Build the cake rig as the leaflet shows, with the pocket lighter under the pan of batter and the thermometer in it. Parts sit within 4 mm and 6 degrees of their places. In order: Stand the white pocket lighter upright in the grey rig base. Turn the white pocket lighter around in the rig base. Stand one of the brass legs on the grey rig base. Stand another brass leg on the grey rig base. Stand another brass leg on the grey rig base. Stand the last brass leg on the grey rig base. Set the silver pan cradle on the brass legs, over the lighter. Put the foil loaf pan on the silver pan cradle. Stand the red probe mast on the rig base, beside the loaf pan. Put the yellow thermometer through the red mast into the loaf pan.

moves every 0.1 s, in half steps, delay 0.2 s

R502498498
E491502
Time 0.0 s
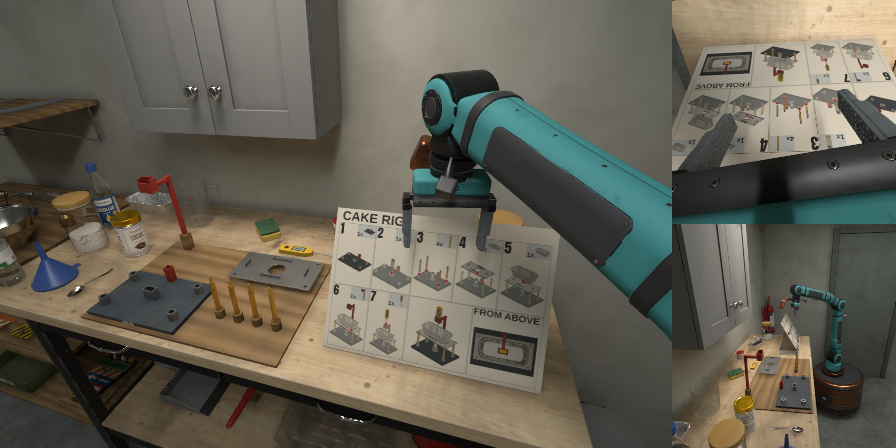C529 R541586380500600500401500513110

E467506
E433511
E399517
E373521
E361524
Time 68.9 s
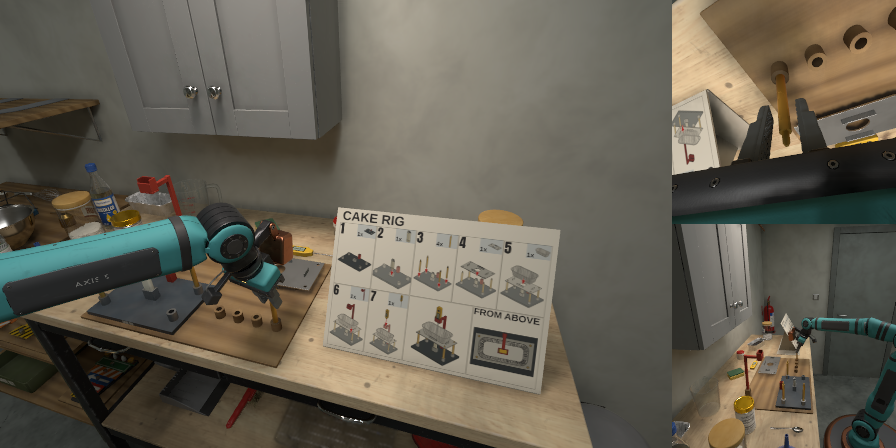C529 R458633400518594529414500551022

hold
R497498499502500499478
hold
hold
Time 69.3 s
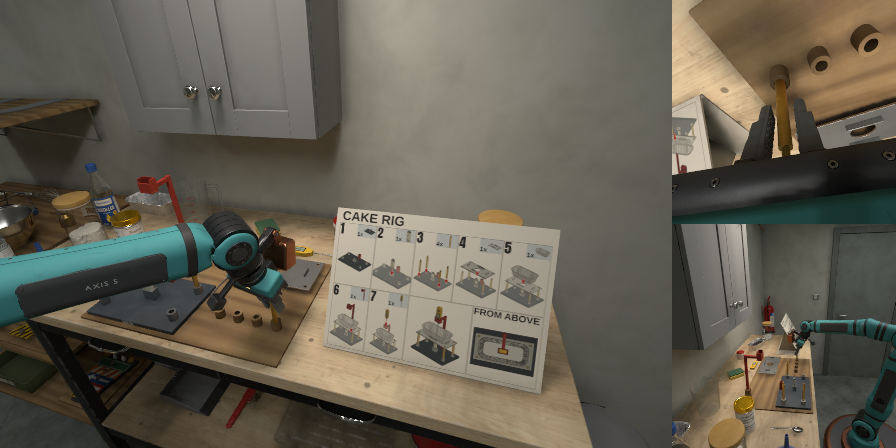C529 R459637401518594529414501551022

hold
R499494498
R499474498
R497450499
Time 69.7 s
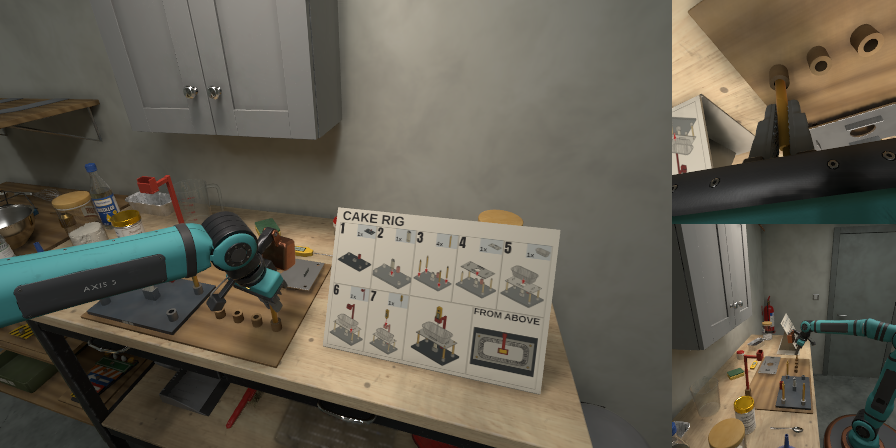C529 R459637401518594530414501551011

R481432500
R460432503
R423448508
R393466512
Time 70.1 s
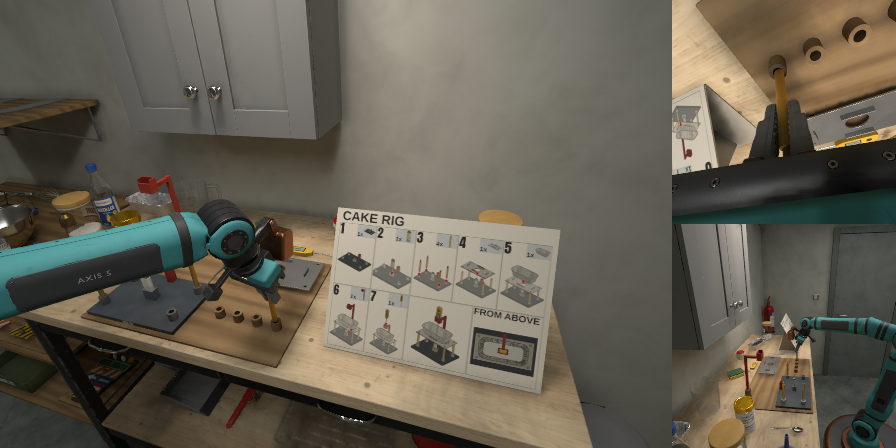C529 R458629401518594530414501551011

R371480514
R364486513
R364488513
R365490515
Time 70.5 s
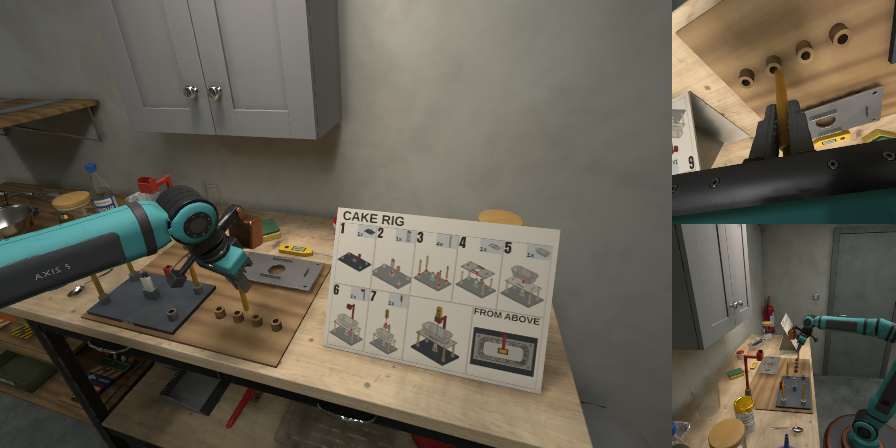C529 R440624404519594530414501551011

R365488515
R367488514
R368492513
R377498512
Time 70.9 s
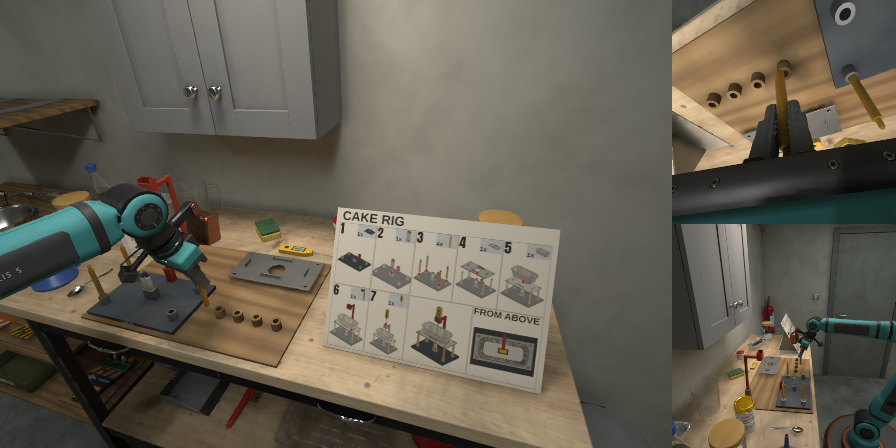C529 R417622406519594530414501551011

R407516508
R445530505
R476530503
hold
